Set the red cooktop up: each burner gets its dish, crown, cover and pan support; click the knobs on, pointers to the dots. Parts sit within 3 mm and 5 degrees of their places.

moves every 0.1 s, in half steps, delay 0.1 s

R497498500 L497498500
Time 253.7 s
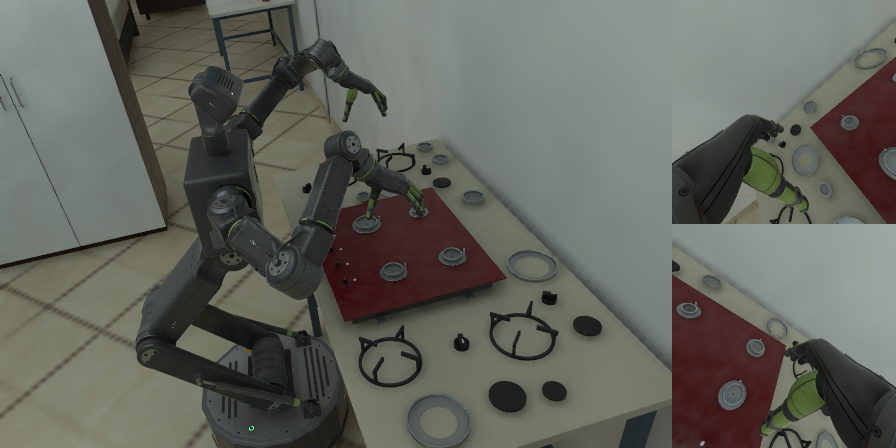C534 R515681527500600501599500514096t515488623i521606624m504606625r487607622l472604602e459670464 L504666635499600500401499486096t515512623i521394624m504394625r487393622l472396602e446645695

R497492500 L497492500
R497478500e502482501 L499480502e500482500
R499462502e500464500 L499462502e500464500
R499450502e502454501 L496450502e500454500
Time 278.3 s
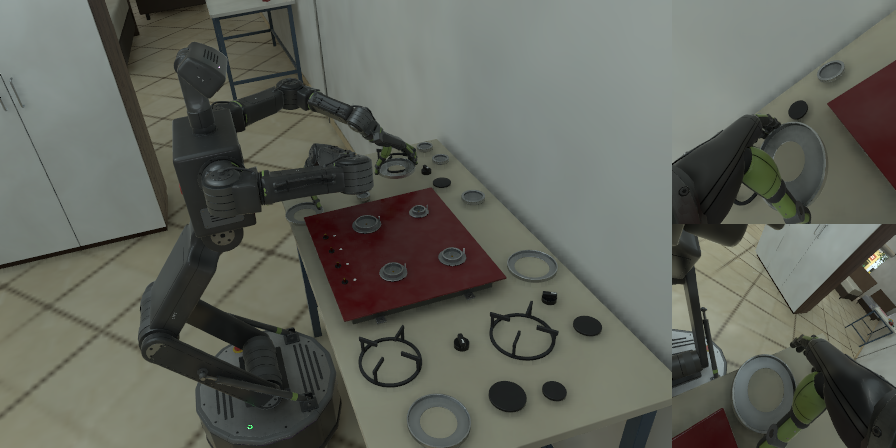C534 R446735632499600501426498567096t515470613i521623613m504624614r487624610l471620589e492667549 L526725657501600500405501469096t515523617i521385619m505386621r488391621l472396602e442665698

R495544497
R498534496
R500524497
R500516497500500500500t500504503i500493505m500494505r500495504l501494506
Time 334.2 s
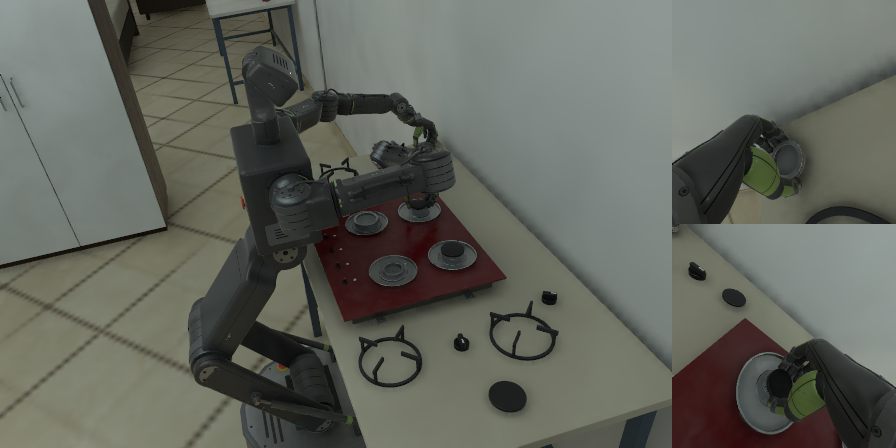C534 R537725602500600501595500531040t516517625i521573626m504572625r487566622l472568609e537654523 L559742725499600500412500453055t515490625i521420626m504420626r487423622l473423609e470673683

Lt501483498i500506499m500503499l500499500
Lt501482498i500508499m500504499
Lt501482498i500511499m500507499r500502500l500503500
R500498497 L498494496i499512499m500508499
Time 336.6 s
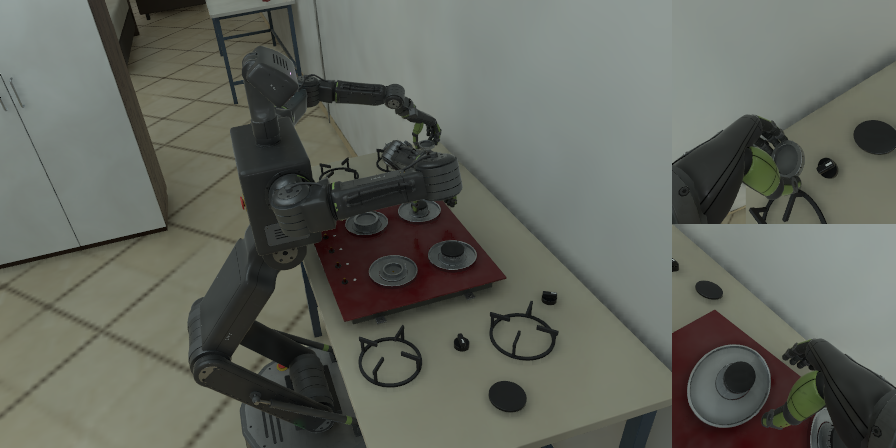C534 R545720587500600500596500529085t515497624i521597626m504597625r487598622l472598606e532650505 L557723688499600501405499469053t515487625i521419625m504419625r487426622l473424609e457661689

B457515444
B454517441
B457515446
R506502499499502502500 B467512457
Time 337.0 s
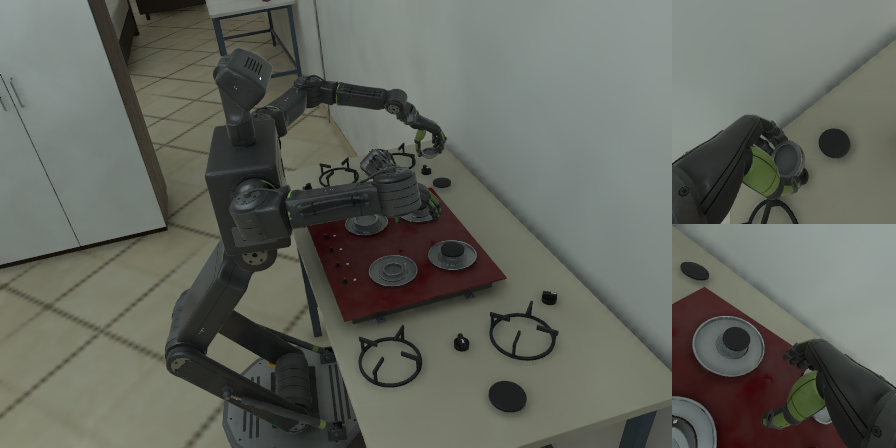C534 R527719572501600500599499513085t515497624i521597626m504597625r487598622l472598606e502650493 L555721670500600501401500485053t514488625i521419625m504419626r487426622l473424609e459661687

B481507474
hold
hold
hold
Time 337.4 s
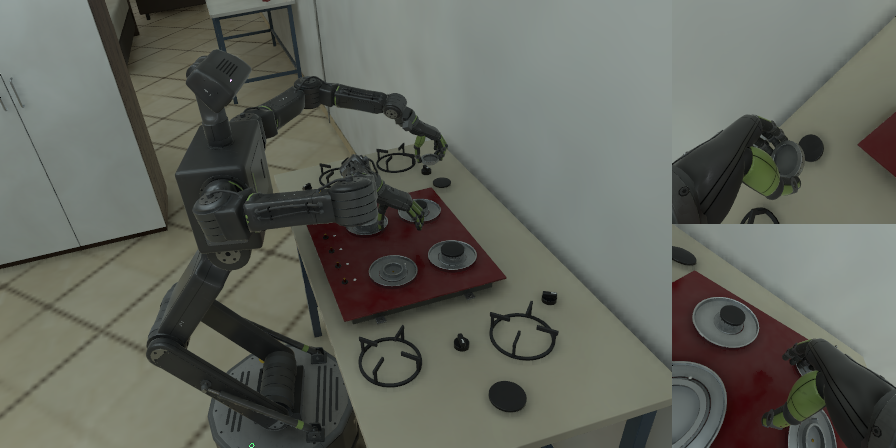C534 R520719567500600500600500505085t515497624i521597626m504597625r487598622l472598606e494650490 L555722663500600501400500492053t514488625i521419625m504419626r487426622l473424609e461661686

hold
L490492500498500499500
hold
hold
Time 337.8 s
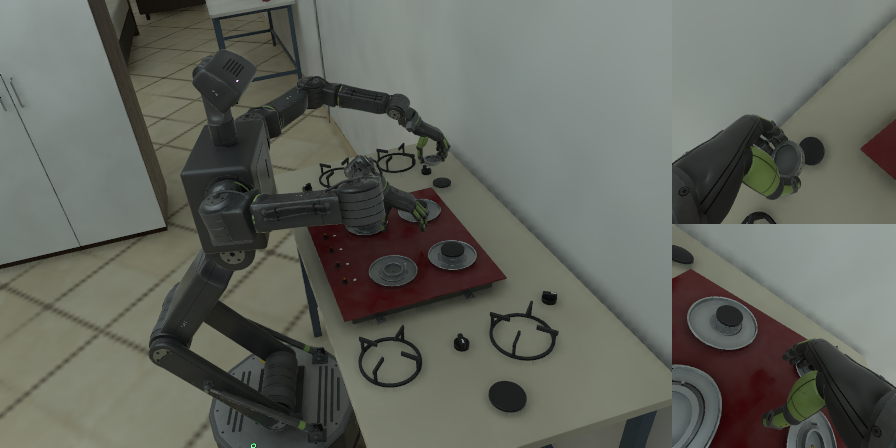C534 R521719567500600500600500506085t515497624i521597626m504597625r487598622l472598606e494650490 L556722662500600500400500492053t514488625i521419625m504419626r487426622l473424609e460661686

hold
hold
hold
R502490480 L490486480500502500500
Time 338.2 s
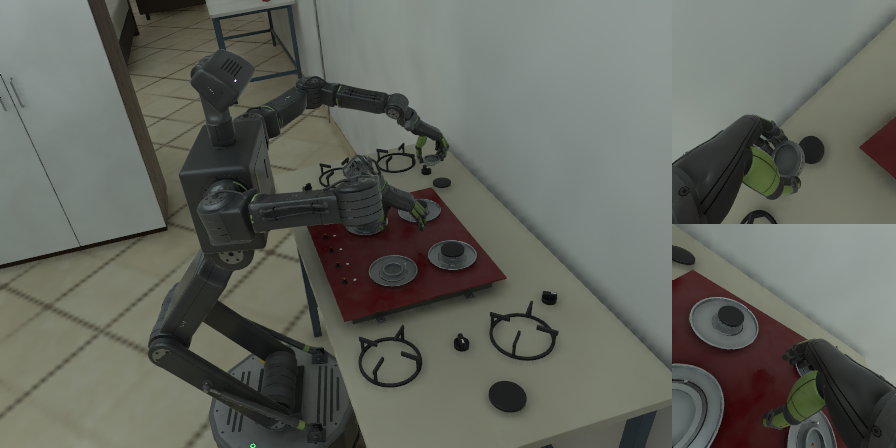C534 R521719567500600500600500506085t515497624i521597626m504597625r487598622l472598606e494650490 L556723662499600500400499492053t514488625i521419625m504419626r487426622l473424609e460661686

R509484457 L481478457500506500500
R518484427 L475476428501510498500
R527492404500502500500e468494418 L469480406500512500500
R532498390500504500500e460498412 L462484392500514500500
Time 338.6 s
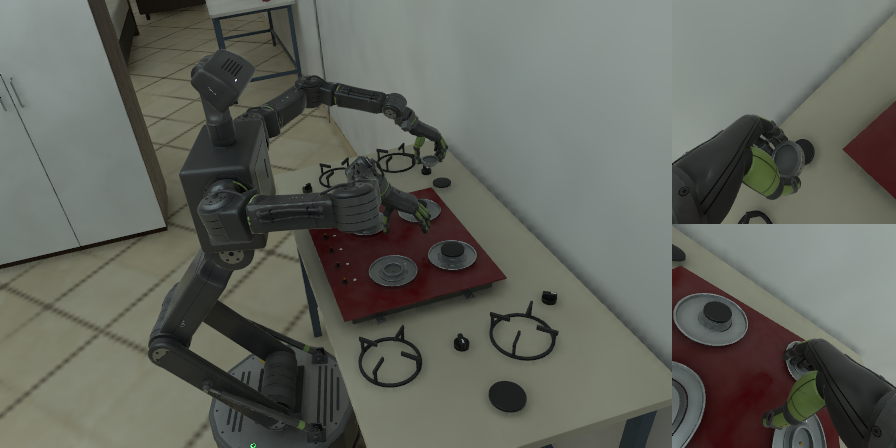C534 R524717556500600500600500505085t515497624i521597626m504597625r487598622l472598606e489649477 L552719652500600500400500497053t514488625i521419625m504419626r487426622l473424609e460660686

R533500388e454506413 L460488388500516500500t502482498
R533502388500502500500e449508417 L460490388500516500500
R533504388e446506424 L461490386500516500500
R534506387501502498500e444512430 L461492386500516500500
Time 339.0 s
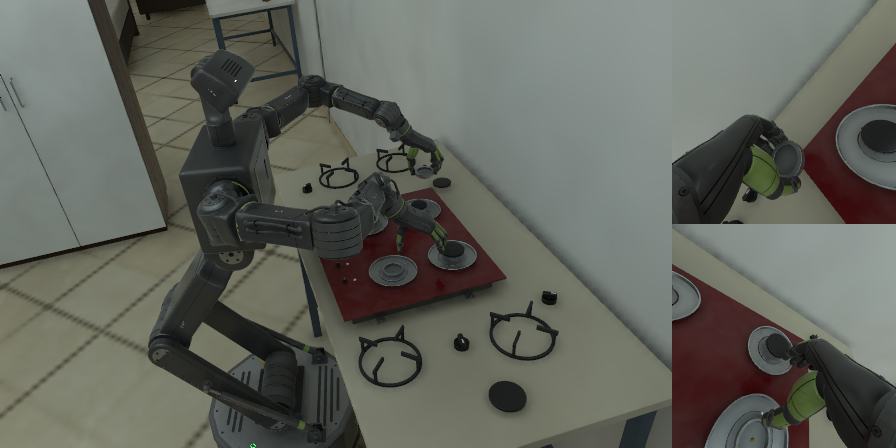C534 R532718532500600500600501503085t515497624i521597626m504597625r487598622l472598606e478650459 L544717628500600500400500508053t515488625i521419625m504419626r487426622l473424609e465659683

R533506386e444514438 L461494386500516500500
R533508386500504500500e447512447 L459496385499516502500
R533508388e453508459 L461496386499518502500
R533508388500502500500e457510464 L460496388500516500500e552494444
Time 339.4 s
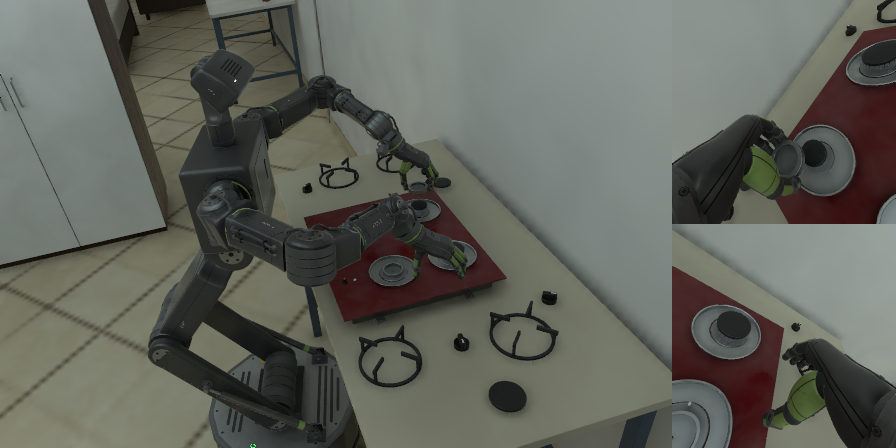C534 R540720507500600500600500502085t515497624i521597626m504597625r487598622l472598606e467652447 L535716603500600500402500520053t515488625i521419625m504419626r487426622l473424609e475659674

R533508388501502498500e462512470 L460496388500516500500e554492438
R533510388e469512478 L460496388500516500500e554494431
R533512388498502499500e479512485 L460498388500516500500
R533512388498504499500e487512491 L460500388500516500500
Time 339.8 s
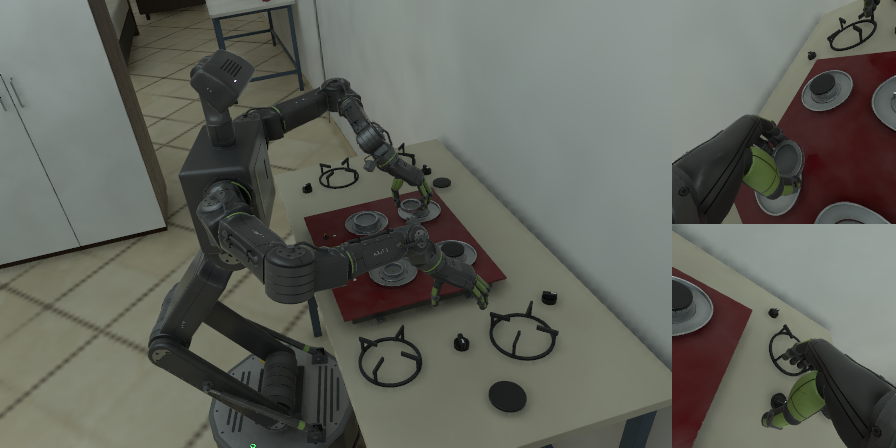C534 R548722482500600501600500500085t515497624i521597626m504597625r487598622l472598606e459655441 L527716578500600500405500532053t515488625i521419625m504419626r487426622l473424609e487657659

R535512390e493510495 L460500390500516500500
R534512391500502500500 L460502390500516500500
R534512391 L460502390497516500500
R530516396498502499500 L461506396497516500500
